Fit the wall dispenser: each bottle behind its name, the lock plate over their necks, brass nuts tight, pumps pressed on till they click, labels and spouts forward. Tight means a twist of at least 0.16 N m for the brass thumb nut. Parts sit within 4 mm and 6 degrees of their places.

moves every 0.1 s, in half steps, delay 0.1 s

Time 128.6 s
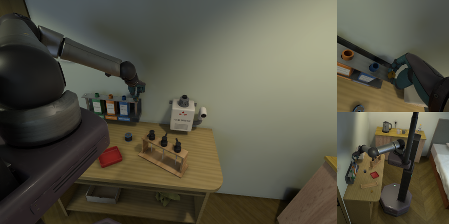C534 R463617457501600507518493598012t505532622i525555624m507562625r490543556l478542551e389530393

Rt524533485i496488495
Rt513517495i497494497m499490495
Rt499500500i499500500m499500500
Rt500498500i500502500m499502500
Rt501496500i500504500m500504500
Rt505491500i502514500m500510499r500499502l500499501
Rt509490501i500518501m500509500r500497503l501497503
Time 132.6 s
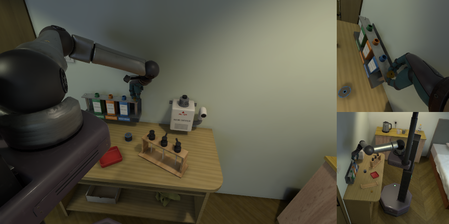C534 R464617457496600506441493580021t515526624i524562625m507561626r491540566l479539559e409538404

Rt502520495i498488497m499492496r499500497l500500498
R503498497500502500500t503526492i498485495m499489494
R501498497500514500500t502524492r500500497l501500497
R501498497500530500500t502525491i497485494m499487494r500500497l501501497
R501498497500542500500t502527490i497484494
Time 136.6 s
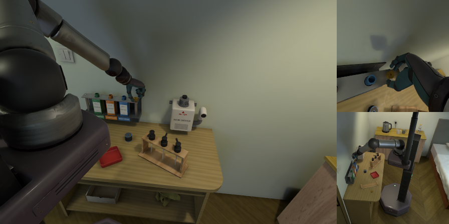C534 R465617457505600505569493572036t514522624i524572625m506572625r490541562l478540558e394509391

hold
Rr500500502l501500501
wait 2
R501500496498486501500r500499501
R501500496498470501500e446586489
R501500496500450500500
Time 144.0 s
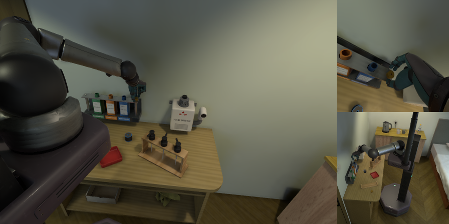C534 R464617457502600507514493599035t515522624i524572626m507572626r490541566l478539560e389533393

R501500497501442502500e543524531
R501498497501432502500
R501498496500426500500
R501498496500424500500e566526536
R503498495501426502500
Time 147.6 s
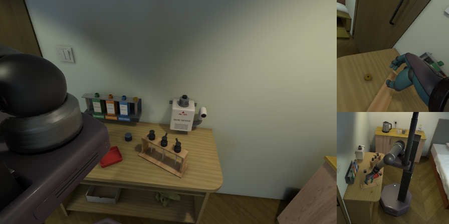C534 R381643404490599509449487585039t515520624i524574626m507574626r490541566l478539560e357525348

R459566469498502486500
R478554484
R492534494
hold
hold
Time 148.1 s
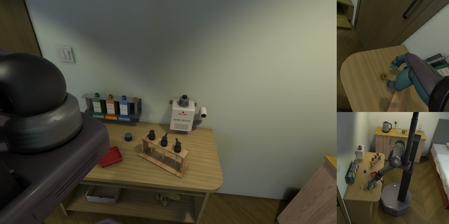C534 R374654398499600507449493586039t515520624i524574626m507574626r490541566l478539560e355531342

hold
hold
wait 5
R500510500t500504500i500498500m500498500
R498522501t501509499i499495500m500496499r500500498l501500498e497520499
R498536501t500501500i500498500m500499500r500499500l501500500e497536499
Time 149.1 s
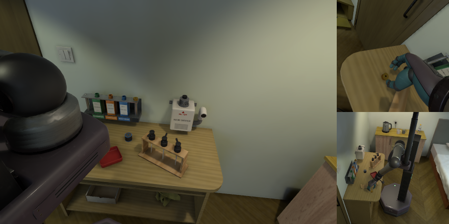C534 R373656398499600507449493586033t515524624i524572626m507572625r490541565l479539559e355533342

R498542501r500500501e497542499
R500540500r500500501l500500501e499540503
R500532500i500501500e500532500
R502520499e501520502
Re499510496
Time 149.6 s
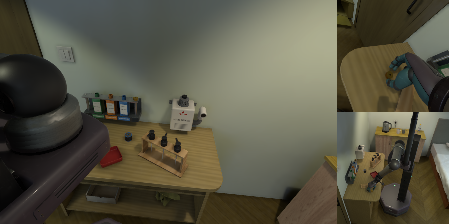C534 R373663399499600507449493586035t515522624i524572626m507572625r490540566l479539560e355540342

hold
hold
hold
hold
Rt500512500i500488500m500488500
Rt501508499i500496499m500496499r500500499l500500499
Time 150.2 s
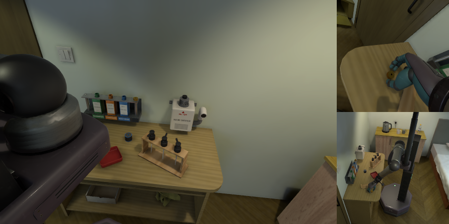C534 R373663399499600508449493586035t515522624i524572626m507572626r490540566l479539560e355540342

Rt500504500i500496500m500496500r500499500l501500500
Rt500503499i500497499m500497499r500500501
Rt501512497i499491499m499492498r500500498l500501498
Rt501515496i499490498m499491497r500500497l500500497
R500492500t502518494i499491497m499491496r500500497
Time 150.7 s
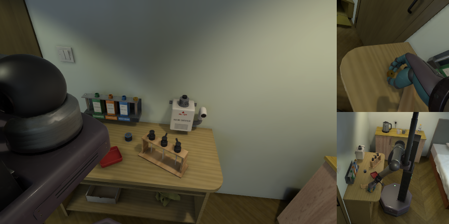C534 R373663399499600508449493586019t515530624i524563626m506564625r490540565l479539558e355540342

R500480500t502521492i498490496m500491496r500500497l501500498
R501460502t503523492i498489496m500491496r500500497l501501498
R503436501498502501500t502523492i498487496m500490496l501501498
R505412511495504497500m500489496r500500497l500500498e510400512
R514394525487508493500t503527489i498485495m499488495l500500498e527370533
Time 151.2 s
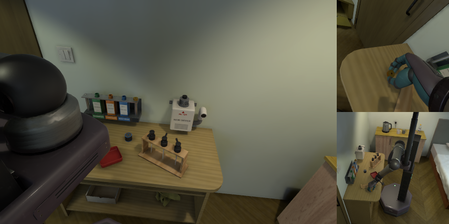C534 R373657399499600507450493586017t515531624i524563625m506563625r490540561l479540555e355531343

R523388547480510489500t504530487i497484494m499486494r500501497l500500498
R534392569472510485500t504531487i497483494l500501498
R543396585472510485500
R548398594475510487500r499501499l500501499
R552398595485510492500l500501499
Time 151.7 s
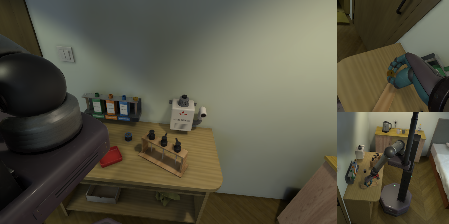C534 R378636409506599492456510589016t515532624i525563625m505563625r490541557l479541552e372500362

R552398595494510495500
R551398591506510500500r500501499
R551400589516510505500e574436509
R549406590524510509500e539458492
R548418594529510512500e514480491
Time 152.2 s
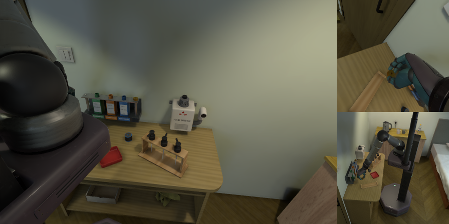C534 R388616428506599491462510592016t515532624i525563625m505563625r490542556l478542551e393482370

R541442605529510512500e503504510
R533476613523510507500
R523504614514510504500
R514522607507508502500
R508526587503508501500
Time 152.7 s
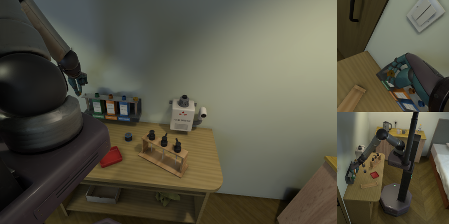C534 R395610453501600506469494595016t515532624i525563625m505563625r490542556l478542551e396486377

R507522565503506501500
R504512541
R502506520
hold
Rt503530487i496482493r500501499
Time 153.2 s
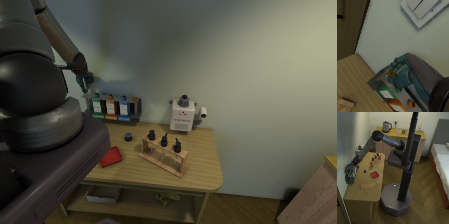C534 R396613462500600507472494596016t515532624i525563625m505563625r490542556l478542551e398491383

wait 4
R501496496
hold
hold
hold
R500502494499500503500
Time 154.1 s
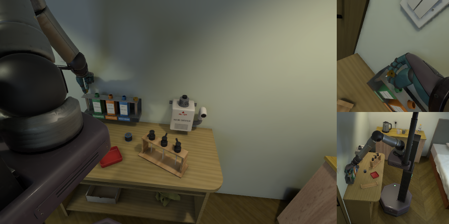C534 R396613462500600507472493596016t515532624i524563625m505562625r490543556l478542551e398491383

R501506489498500507500
R501510491
R502512493
R501508496499500503500
hold
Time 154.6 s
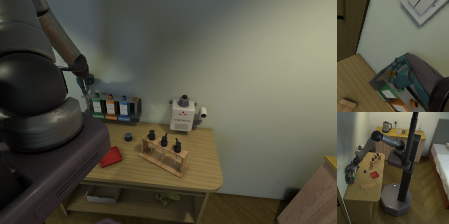C534 R395615461497600506472493596016t515532624i524563625m505562625r490543556l478542551e399492384

hold
hold
hold
R501502497500506500500
R501506497500512500500
R499508498500524500500
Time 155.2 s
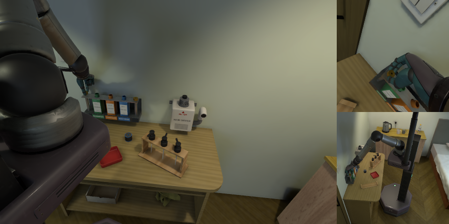C534 R395616461497600506474494596016t515532624i524563625m505563625r490543556l478542551e398492384

R499504498500536500500
R499500496500544500500
R499500496500546500500
R499500496500544500500
R501500496500538500500
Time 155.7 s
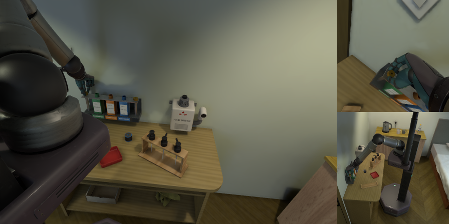C534 R395616461498600506498494600016t514532624i524563625m505563625r490543556l478542551e388496378

R501500496500528500500
hold
hold
hold
hold
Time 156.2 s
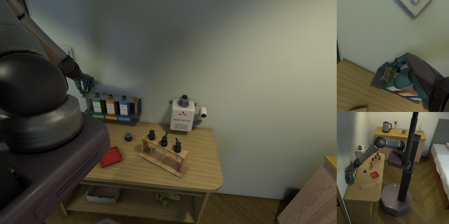C534 R395616461499600506513494599016t514532624i524563625m505563625r490543556l478542551e384498375

Rt502523491i497485495m500489496
Rt501508498i499495499m500496499
R501500497t500499500i500501500m500501500
Rt500497500i500503500m500503500
Rt500495500i500504500m500505500
R501500497t500482500i500516499m500517500r500498504l500499504
Rt501484500i500516499m501517499r500499503l500499503
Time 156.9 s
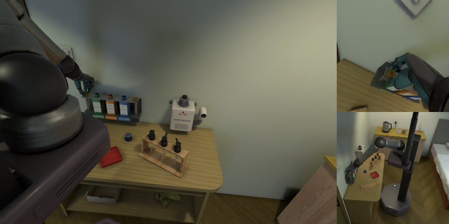C534 R395617461499600506513494599026t514527624i524568626m505568625r490543556l478542551e384498375

Ri500510499m501510499r500498507l501498506
Rt500497500i500502500m501502500r500499504l500499503
Rl500500503
Rr500500502l500500502
Rr500500502
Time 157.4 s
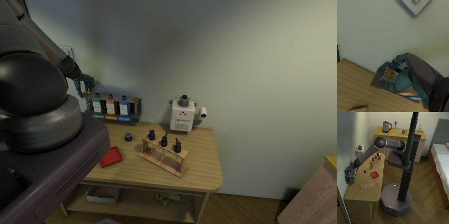C534 R395617461499600506513494599052t515513624i524580625m506581625r490540564l478539558e384498375

Rr500500502
Rr500500502l501500501
R501498497502500499500r500500502
R502502493508498498500
R501504489514496498500
R499508484522494495500
R500508481530494495500e399598422
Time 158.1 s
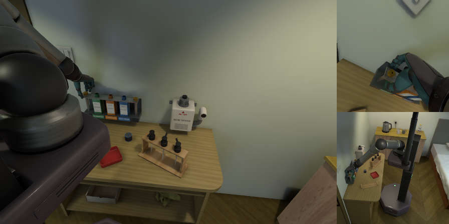C534 R395617460500599512512488599052t515513624i524580625m506581625r490540566l479540559e377503371

R500510481534494496500e395622411
R501508483534494496500e407632407
R502508485532494496500e428626417
R504504484529494497500e445610425
R514502483e468578451
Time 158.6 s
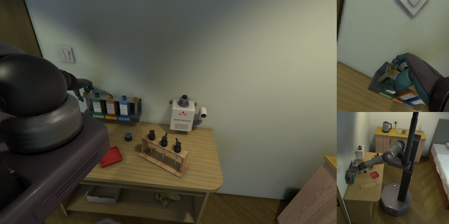C534 R396619457502594534506466594052t515513624i524580625m506581625r490540566l479540559e360526355

R526502482e483544474
R533502479i499499500e496522493
R534500475502500499500e499510496
R527500466i498494500
R512498463i498491500
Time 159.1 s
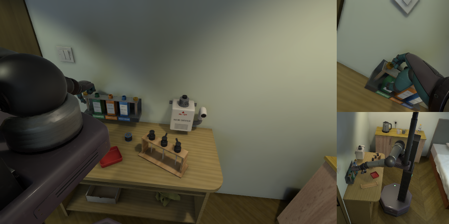C534 R401620453502593537506463593055t515513624i523586625m506581625r490540566l479540559e358532352

R493498464i499491500
R478500469i500491500
R468500478
R460500487
R456500495i502501500
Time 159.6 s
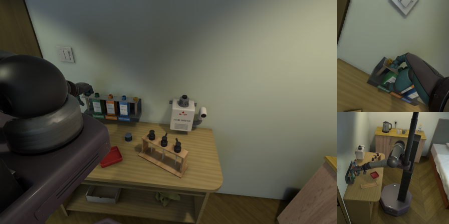C534 R396620449502593538506462592050t515513624i523575625m506581625r490540566l479540559e356531346

R458500500i501503500
R461500510i501504500
R464500519i500504500
R475502529
R490502535m501508502
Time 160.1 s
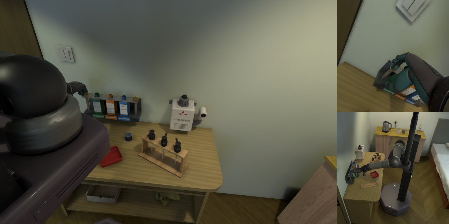C534 R389619451502593538506462592049t515514624i523580625m506575624r490540566l479540559e355531343

R511502534m501509502
R526500530m500509502
R537500518m500507501e511504534
R547498509m498504501
R548498500
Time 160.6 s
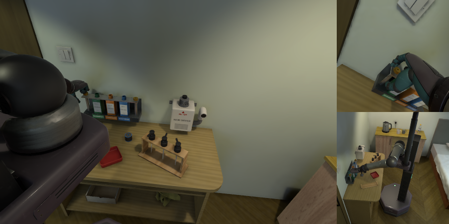C534 R393620456502593537505463593055t515514624i523580625m508587626r490540566l479540559e357531349

R547498496m498497500
R542500487m499496499
R539498477i499496500m500496499
R528498468m500497499
R512498463i499491500
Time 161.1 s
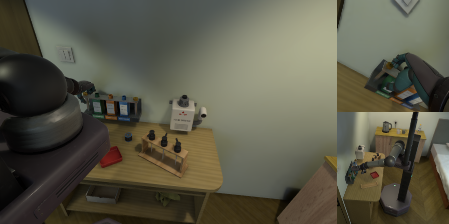C534 R401620454502593537506463593055t515513624i524585626m506582625r490540566l479540559e358531352

R493498464i499492500m500499500
R478500469i500492499
R466500479
R459500488
R456500495i502501500
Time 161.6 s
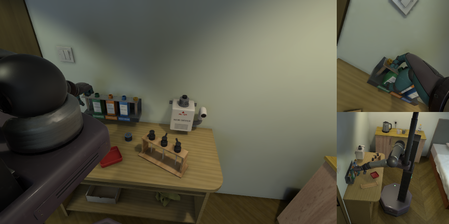C534 R396620449502593537506463593050t515513624i523576625m506581625r490540566l479540559e356531346

R460500500i501503501
R461498510i501504501
R464500518
R475500529i500502500m502505501e500504508
R490502535m502508502
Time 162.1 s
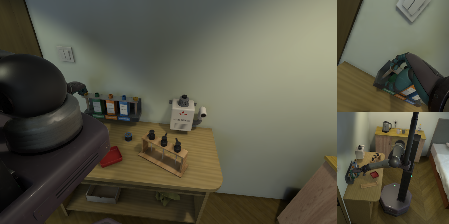C534 R390619451503593538506462592049t515514624i524580626m506575624r490540566l479540559e355531343

R511502534m501508502
R526502530m500508501
R537500518m500506501
R547498509m499504500
R548498500m498500500
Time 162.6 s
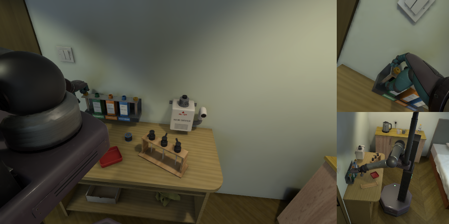C534 R393620456502593537505463593055t515514624i524580625m508586626r490540566l479540559e357531350

R549498495m498497499
R545498488m498496499
R545498482m500496500
R534498481i498494500m500497500
Ri498493499
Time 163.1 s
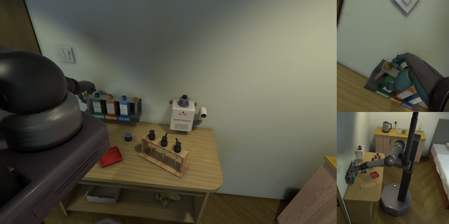C534 R401620455502593537506463593054t515513624i524584626m506581625r490540566l479540559e359530353

Ri499493500
Ri500497500
Ri501501500
hold
Ri500502500
Ri500502500
R499498496i500502500
R498498486
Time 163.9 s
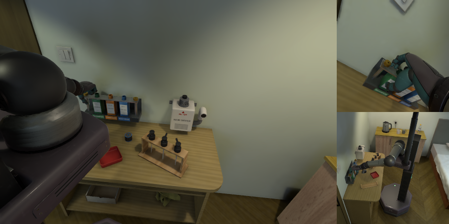C534 R402620454502593537506463593052t515514624i523580625m506581625r490540566l479540559e359530353

R494498475
R486498469
R478498469i501498500
R466498477e487506458
R457498488i502497500
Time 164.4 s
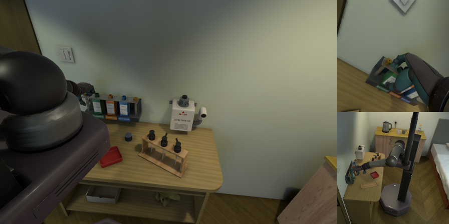C534 R400620449503593537507463593052t515514624i522580625m506581625r490540566l479540559e357530348

R451500496
R455500503i502502501
R462498512
R466500519i500501500
R478500530m501504501
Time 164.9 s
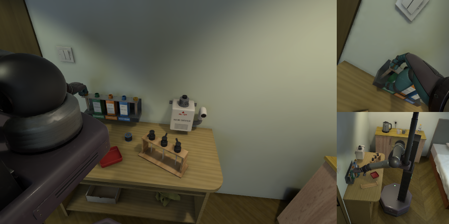C534 R390620450502593537506462593050t515514624i524580626m506576624r490540566l479540559e355531343

R492500534m501506501
R511500534m501507501
R526500530m500507501
R538498522m500506501
R548498514m499504501
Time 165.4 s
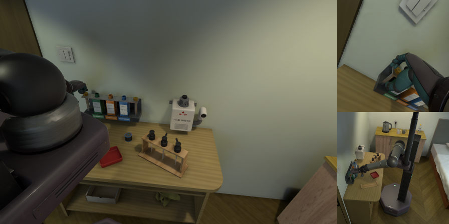C534 R392620456502593537505463593054t515514624i524580625m508585626r490540566l479540559e357530349

R552498505
R551498497m498498500e506504519
R546498486m499497500e503506510
R540498475i499498500m500496499
R529498464i498496500
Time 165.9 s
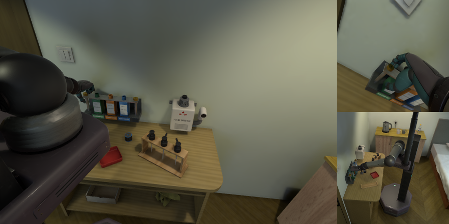C534 R401620455502593537506463593054t515514624i524584625m506581625r490540566l479540559e359531353

R512498459i498494500
R492498461
R479498467i500494499
R466498477i501499500
R460500487
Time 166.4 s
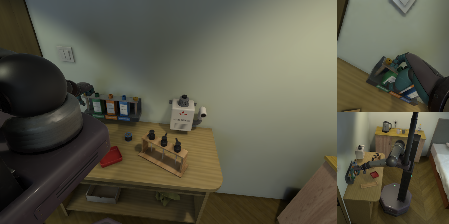C534 R398620448502593537506463593051t515513624i523578625m507581625r490540566l479540559e357530347

R457500497i501502500
R457498503i500502500
R460498512
R464498519
R474500518
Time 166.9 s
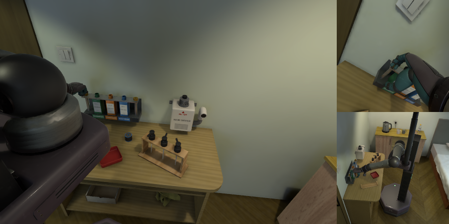C534 R390620450502593537506463593050t515514624i523580625m506577624r490540566l479540559e356530343

Rm500504501
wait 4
Rm500500501
R504498499
hold
hold
R502488499t500505500i500495500m500494499
